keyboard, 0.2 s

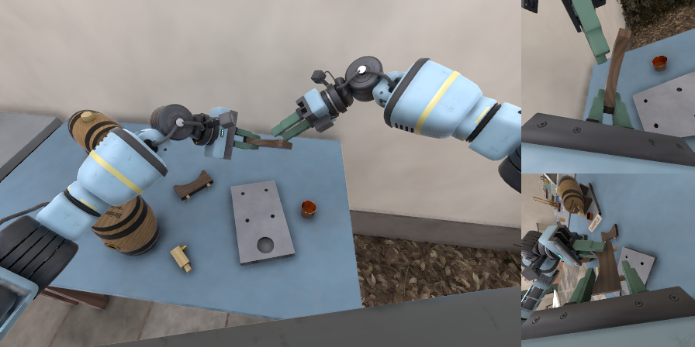R 54 375 440, -78 62 -7, 51 70 50, 48. L -18 408 445, 77 55 33, -15 66 -74, 15. Base. Camera 592, 0 77 64, 100 0 0

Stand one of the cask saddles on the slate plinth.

R> d16 r1 s5 i2 l1 z16 L> x15
